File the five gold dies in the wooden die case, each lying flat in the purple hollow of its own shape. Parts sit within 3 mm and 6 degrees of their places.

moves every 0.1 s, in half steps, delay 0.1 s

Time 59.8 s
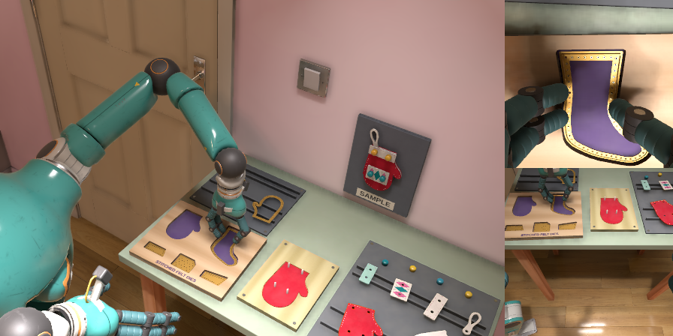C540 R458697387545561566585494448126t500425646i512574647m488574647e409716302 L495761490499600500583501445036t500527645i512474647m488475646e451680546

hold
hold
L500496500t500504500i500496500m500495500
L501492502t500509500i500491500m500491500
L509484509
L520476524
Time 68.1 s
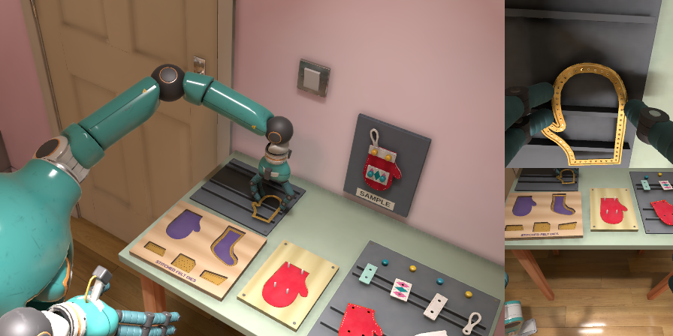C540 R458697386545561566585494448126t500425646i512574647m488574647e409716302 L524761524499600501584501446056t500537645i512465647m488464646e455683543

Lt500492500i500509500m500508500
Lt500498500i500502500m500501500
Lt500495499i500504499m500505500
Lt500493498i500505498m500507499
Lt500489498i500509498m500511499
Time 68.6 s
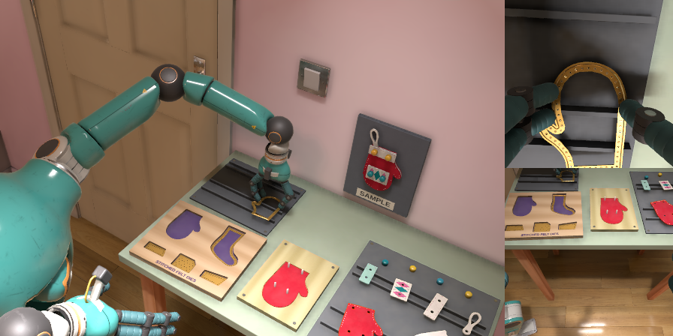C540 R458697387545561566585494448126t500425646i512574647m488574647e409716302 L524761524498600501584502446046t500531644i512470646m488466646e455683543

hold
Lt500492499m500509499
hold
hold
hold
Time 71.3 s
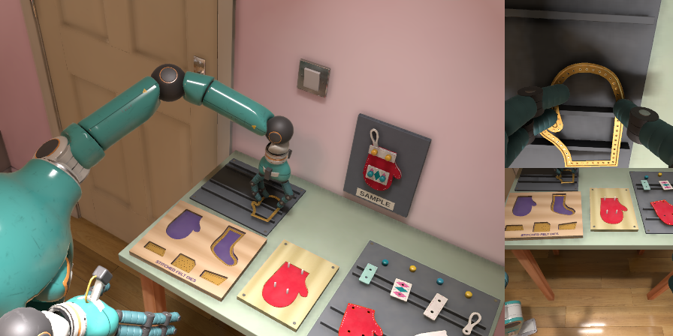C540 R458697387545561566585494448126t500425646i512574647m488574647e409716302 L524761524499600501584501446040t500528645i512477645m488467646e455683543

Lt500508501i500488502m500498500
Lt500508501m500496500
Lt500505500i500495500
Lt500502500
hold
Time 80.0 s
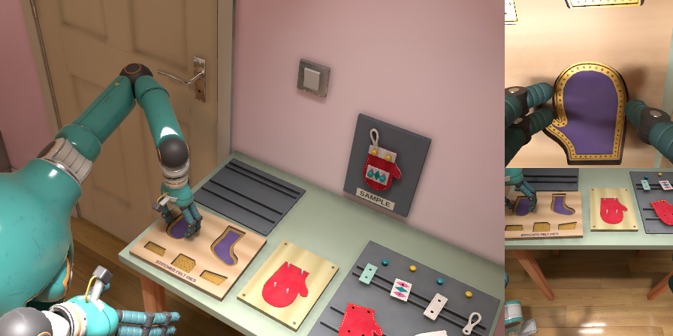C540 R458697387545561566585494448126t500425646i512574647m488574647e409716302 L463762497501600499418501558057t500538645i512464646m488463646e430696565

L500488500t500508500i500491500m500491500
L501478502501500497500t500511500i500488500m500489500
L516474506503500492500i500490500m500490500
L532474512504500485500
L550468519505500476500
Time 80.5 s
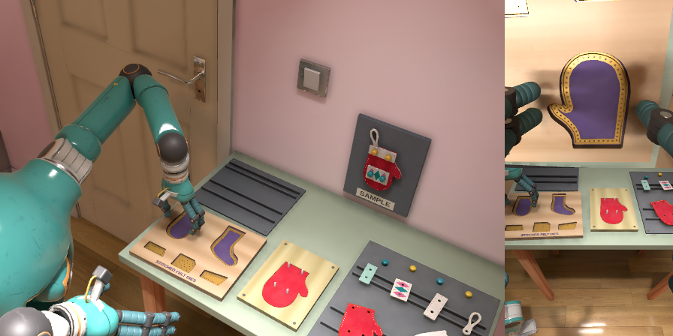C540 R458697386545561566585494448126t500425646i512574647m488574647e409716302 L467756498507600501419506558078t500548645i512453647m488453646e429697566

L563460524508500468500e491502504
L570454525509500465500e495500502
L571454527509500465500e495502502
L571454527508500464500
L569456526508498464500
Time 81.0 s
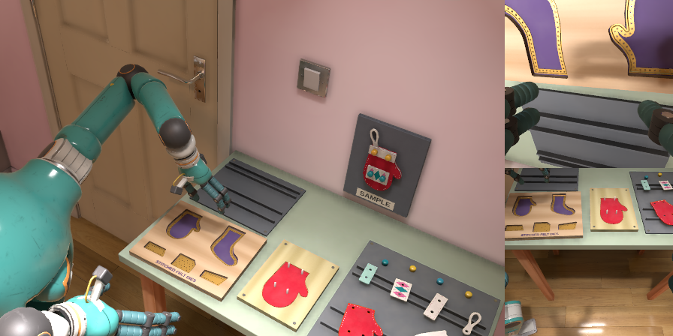C540 R458697386545561566585494448126t500425646i512574647m488574647e409716302 L486744505538592507424526559079t500548645i512452647m488452646e427698567

L558462522506498469500
L545470517505500478500
L532480512504500485500
L518490507502500490500
L508496503502500495500
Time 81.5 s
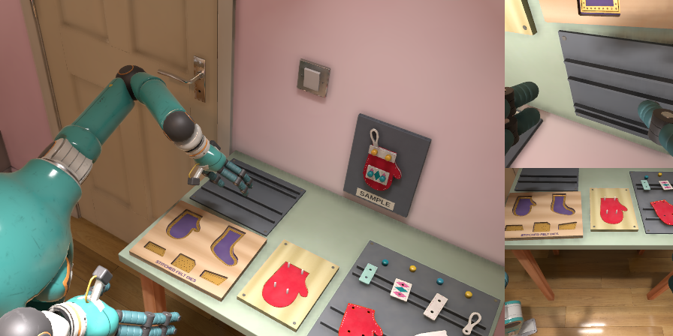C540 R458697387545561566585494448126t500425646i512574647m488574647e409716302 L498737510555583511430538560079t500548645i512452647m488452646e427699567

hold
hold
hold
hold
hold
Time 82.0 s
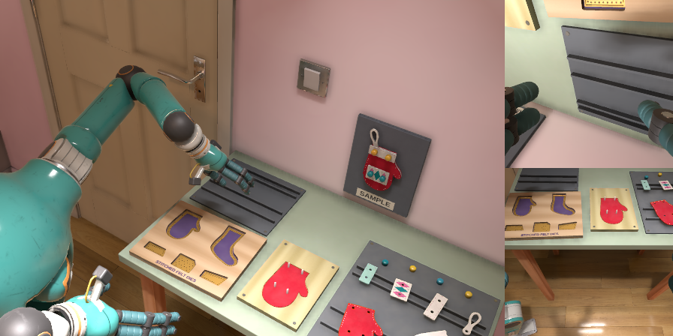C540 R458697387545561566585494448126t500425646i512574647m488574647e409716302 L498736510556582511430539561079t500548645i512452647m488452646e427699567

hold
hold
hold
hold
hold
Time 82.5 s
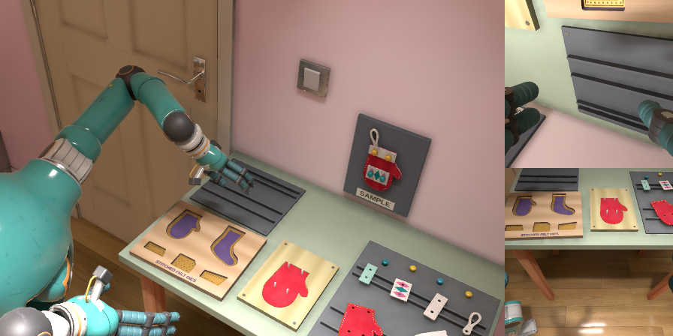C540 R458697387545561566585494448126t500425646i512574647m488574647e409716302 L498737510555582511430539561079t500548645i512452647m488452646e427699567

done
